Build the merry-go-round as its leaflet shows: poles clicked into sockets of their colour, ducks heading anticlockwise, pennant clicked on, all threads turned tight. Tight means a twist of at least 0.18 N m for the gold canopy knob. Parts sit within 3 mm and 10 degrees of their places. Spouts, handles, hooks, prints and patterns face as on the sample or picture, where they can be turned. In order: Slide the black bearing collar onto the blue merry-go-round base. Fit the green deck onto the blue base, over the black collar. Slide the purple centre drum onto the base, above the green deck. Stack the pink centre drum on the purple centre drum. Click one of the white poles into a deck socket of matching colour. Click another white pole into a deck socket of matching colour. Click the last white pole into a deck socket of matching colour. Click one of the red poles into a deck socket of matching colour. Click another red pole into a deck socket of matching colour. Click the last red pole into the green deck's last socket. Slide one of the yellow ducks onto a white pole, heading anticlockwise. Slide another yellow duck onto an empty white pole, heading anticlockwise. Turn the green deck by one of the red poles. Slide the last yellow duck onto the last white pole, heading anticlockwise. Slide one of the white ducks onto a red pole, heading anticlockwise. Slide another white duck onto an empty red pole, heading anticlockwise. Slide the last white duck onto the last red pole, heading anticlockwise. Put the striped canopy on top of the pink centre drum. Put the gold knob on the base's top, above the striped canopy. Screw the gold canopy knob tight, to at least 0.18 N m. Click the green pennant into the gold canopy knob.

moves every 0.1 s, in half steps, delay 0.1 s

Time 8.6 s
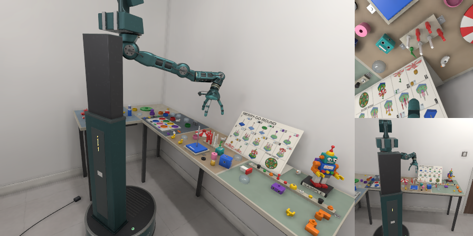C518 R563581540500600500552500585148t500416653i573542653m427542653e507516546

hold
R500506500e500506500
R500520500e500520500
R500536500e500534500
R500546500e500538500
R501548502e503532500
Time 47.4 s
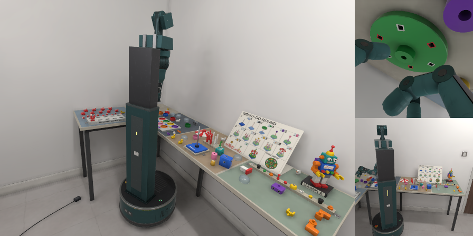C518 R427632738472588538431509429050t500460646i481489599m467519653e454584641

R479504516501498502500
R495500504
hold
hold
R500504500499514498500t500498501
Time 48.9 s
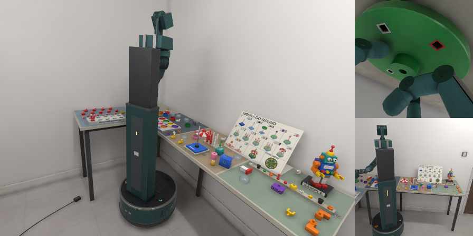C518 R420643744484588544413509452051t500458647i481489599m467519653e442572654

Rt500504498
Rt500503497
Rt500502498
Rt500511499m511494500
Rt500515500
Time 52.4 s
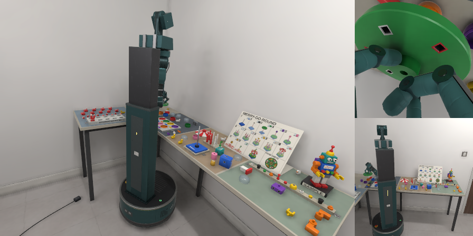C518 R469615708495588547403508476033t500475643i481489599m476514653e465593617

R597490420500512500500
R596490418499512498500
R597492417499514498500
R596492415500514500500
R593492415500512500500
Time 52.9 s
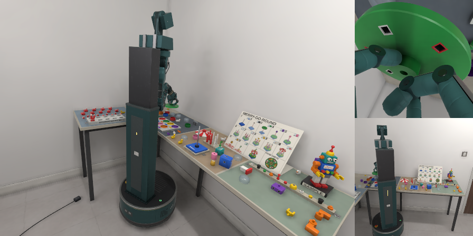C518 R498612683501588547401507489033t500475643i481489599m476514653e465594596

R591494412499512498500
R589494409499514498500
R582496403499516498500
R578498399499516498500
R569498393500518500500
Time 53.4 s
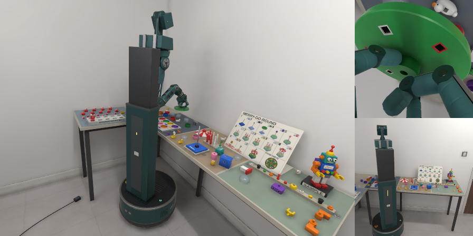C518 R520610660506588547400507500033t500475643i481489599m476514653e457593593

R561498389500520500500
R553496386499520498500
R543496383497522500500
R535492382497524500500
R529488381498526501500
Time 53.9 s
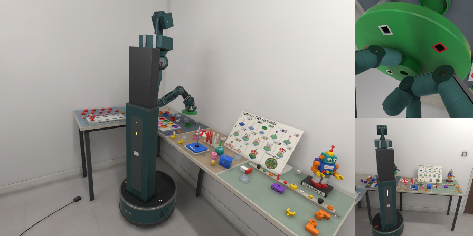C518 R536610630514588545402507517033t500475643i481489599m476514653e453593602

R522484379498528501500
R516480381498530501500
R511476383498530501500
R509474384498530501500
R506472384498532501500
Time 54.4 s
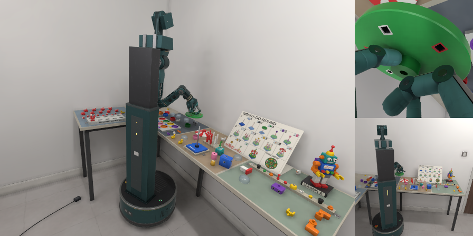C518 R542605598525588540409507542033t500475643i481489599m476514653e463594605

R503472386498534501500
R501472388500536500500
R499472387500536500500
R499474387498534501500
R497478388498534501500
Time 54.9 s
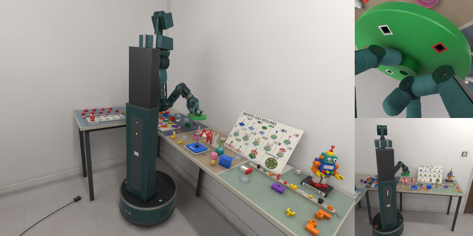C518 R543597566536588531427506568033t500475643i481489599m476514653e476593595

R497484388498536501500
R496490387498536501500
R497496391498534501500
R497500401498530501500
R498504426499524498500
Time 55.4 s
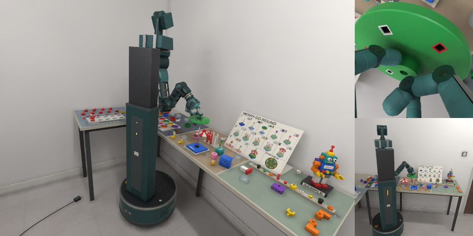C518 R542594535543589518452506587033t500475643i481489599m476514653e482590580

R499506450499516498500
R499504476498508501500
R499500493
hold
hold
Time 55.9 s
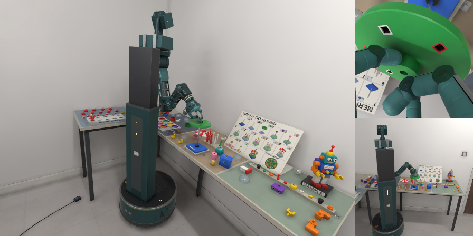C518 R541595523545589512463506593033t500475643i481489599m476514653e484588576

R501510502499502498500
R501518502
R500520503
R500518503
R501528502
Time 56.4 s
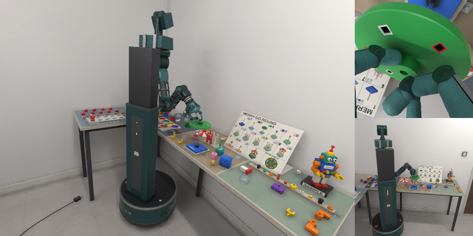C518 R542598523545589511464507593033t500475643i481489599m476514653e482589578

R500540500
R500552500
R500562500
R500566500
R500568500
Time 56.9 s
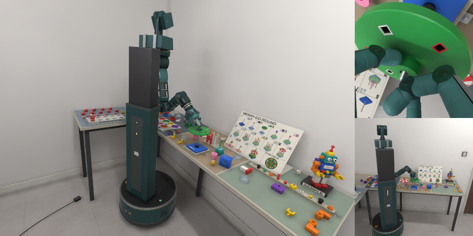C518 R542612523545589511464506593033t500475643i481489599m476514653e479591585

R500568500
R500568500
R500564500
R499556498
R499542498
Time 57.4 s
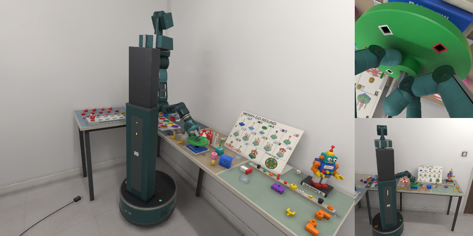C518 R542628523545589511464506593033t500475643i481489599m476514653e476592589

R500528500
R500514500
hold
hold
hold
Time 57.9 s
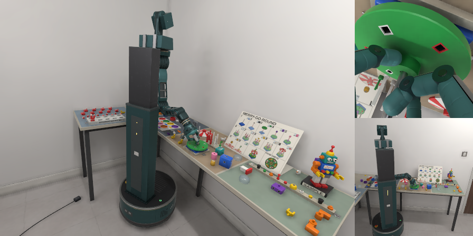C518 R542635523545588511464507593033t500475643i481489599m476514653e475593590

hold
hold
R500498497
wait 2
Rt500490501m491505500
Rt500475505m489506499
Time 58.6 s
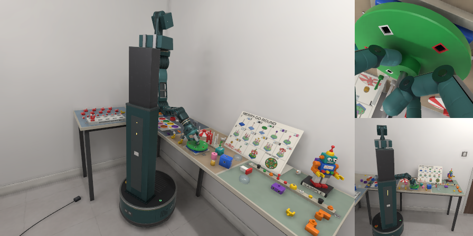C518 R542635523545589511464507593033t500475643i481489599m476514653e476592590

Rt500474505m491505498
Rm490506499
Rt500497500m497502500
Rt500504499m500500501
hold
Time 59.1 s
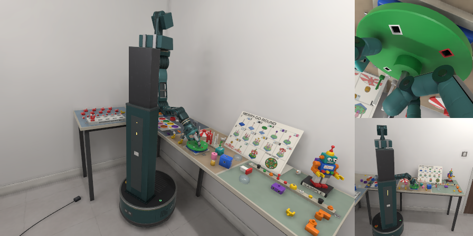C518 R542635523545588511464507593059t500450648i481489599m464521652e476592589

hold
hold
Rm501499500
hold
R500502503t500501500
hold
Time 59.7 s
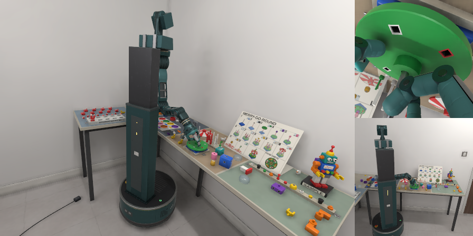C518 R542635523545589511464507593054t500454647i481489599m466519653e476592589

hold
R490482503
R477460503
R465438504
R455422507
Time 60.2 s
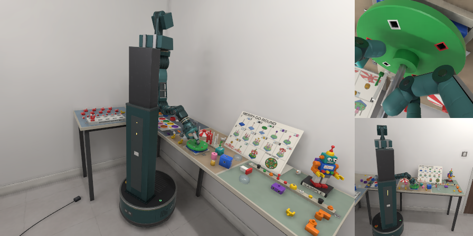C518 R540631524545589511464507593054t500455647i481489599m467519653e475593590

R451416508
R455422507
R465438504
R477458503
R488478501
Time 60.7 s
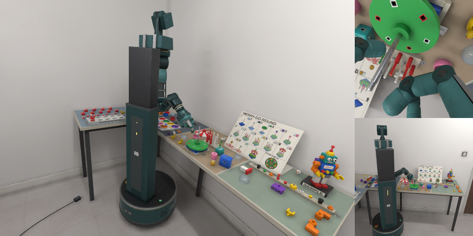C518 R528611525545588510465507593054t500455647i481489599m467519653e473593590

hold
hold
hold
R502502522500494500500t500475506i532518546m504497500
R505506549500488500500t500481506i548528553
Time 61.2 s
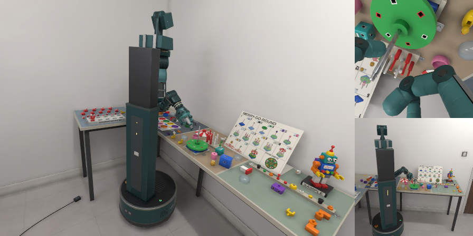C518 R526608526545589511464507593054t500454647i481489600m467519653e473592588

R510510578500480500500
R513510599500476500500t500496500
R516512612498472501500t500497500
R515512615500470503500t500499499
R515512615498470504500t500506499
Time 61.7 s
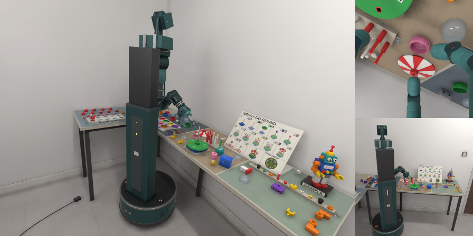C518 R530611551541589519445507583072t500434653i528516652m471517652e468594602

R514512616498472504500t500512500
R515512617498472507500t500516500
R515512617496470508500t500514500
R512512617495470506500t500512500
R509510617496472505500t500512500
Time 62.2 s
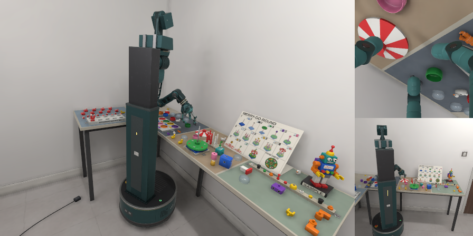C518 R533615586528593525422506563059t500453652i529517652m471517652e453592612

R508508618495472506500t500512500
R504506619494472505500t500502499i496498499m504498499
R496502619494472505500t500511497i484491494m517490494
R486500619494474505500t500504500i500500501m499500500
R474500619494474505500t500509498i492496497m508496497
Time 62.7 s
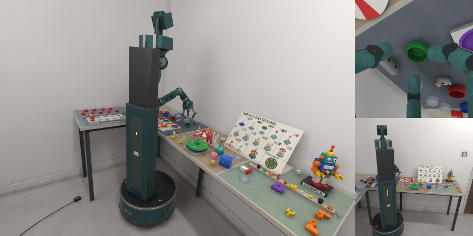C518 R533616615517595524410505543038t500466651i521512650m479512650e448592602

R460502617492474506500t500499502i509505503m491505503
R447502612492476506500
R435504606494478505500
R426510600494478505500
R421512597492480506500
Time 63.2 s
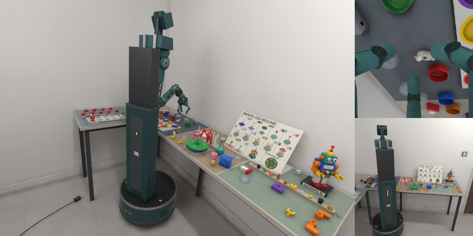C518 R519617645509598519403504522049t500466653i528516652m472516652e458593594

R416514593491480505500
R411516591491480505500
R410516590491482505500
R410516590491482505500
R412516589491482505500
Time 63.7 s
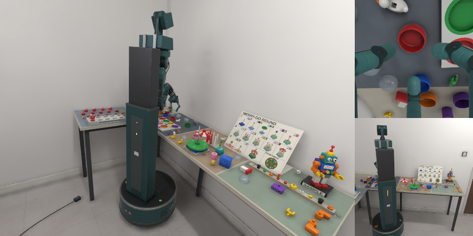C518 R496621669504599511400503505050t500466653i529517652m472516653e467594603

R412516589491482505500
R409516588491482505500
R409516588492482503500
R411514587494482502500
R411514587494482502500
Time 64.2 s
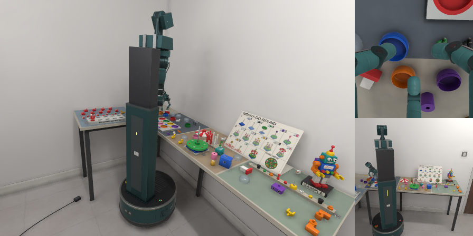C518 R472625693501600503401502488050t500466653i529517652m472516653e464591626

R409516585496484501500
R409516585497484502500
R414514582500484503500
R424512574501486502500
R440510557501488502500
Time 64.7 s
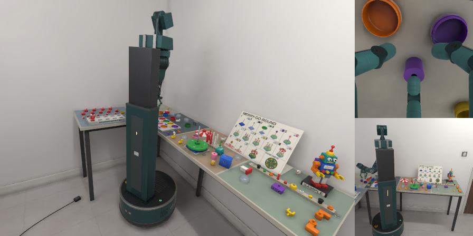C518 R447629716501600499404501473050t500466653i529517652m472516653e453580647

R459508539501492502500
R479504519
hold
hold
hold
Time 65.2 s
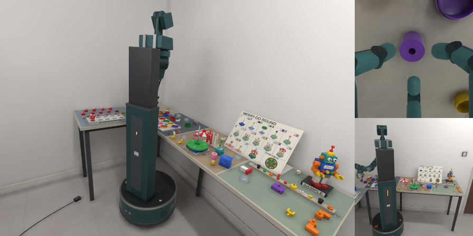C518 R440631723500600500405500469050t500466653i529517652m472516653e447573656

hold
hold
R502522503
R504544505500498500500
R502544503
R500532500
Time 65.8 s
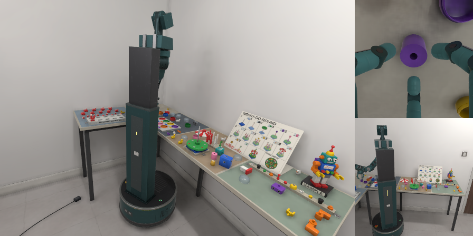C518 R440637723500600500405500468050t500466653i529517652m472516653e447572657

R500516500
hold
hold
hold
R500502500t500503500i498499500m503498500
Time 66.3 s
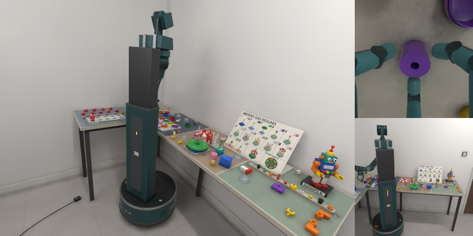C518 R440640723500600500405500468050t500466653i529517652m472516653e447572657

Rt500506500i496498500m505497500
R500502500
Rt500506500i496498500m505497500
Rt500505500i496498500m505497500
R500496500t500504500i496498500
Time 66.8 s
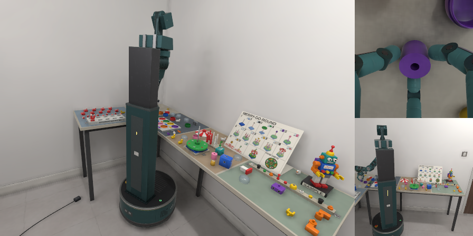C518 R440640724500600500405500468038t500473653i525514652m477513653e447572657

R500480500t500501499i499499499m501499499
R500460497t500509496i489494495m511494495
R504444482t500516493i481489490m519489489
R507436464t500520491i476486487m524486486
R512436447t500520490i475486486m525486485
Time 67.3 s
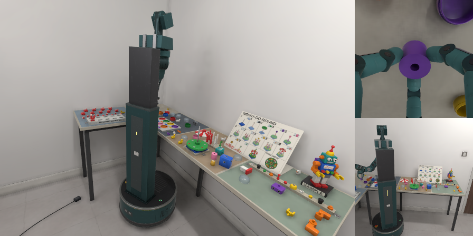C518 R441629720500600500405500468031t500477652i522513651m480512651e448576653

R515444438
R513458445
R509472460
R504486479
hold
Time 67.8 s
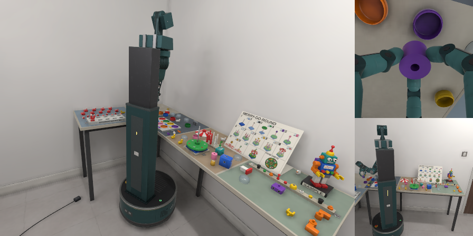C518 R444619708500600500405500468030t500477651i522513651m480511651e451581644

hold
hold
B499500500
B491500500
R500500500 B478500500
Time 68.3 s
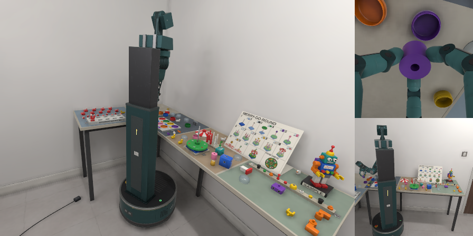C518 R444619708500600500405500468030t500477651i522513651m480511651e451582644

B463500500
B452500500
B445500500
B444500500
B449500500
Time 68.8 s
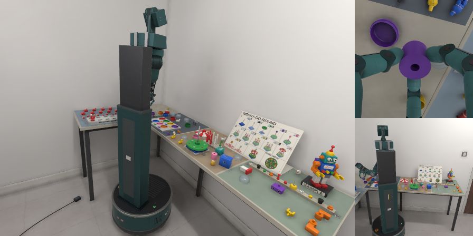C518 R431618687500600500405500468030t500477651i522513651m480511651e440582627

B458500500
B471500500
B487500500
hold
hold
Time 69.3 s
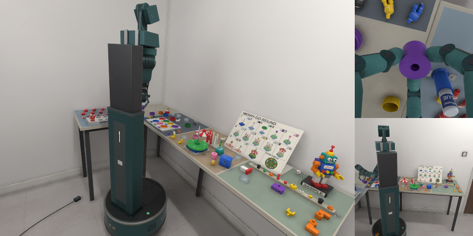C518 R422618673500600500405501468030t500477651i522513651m480511651e430582610

hold
hold
hold
hold
hold
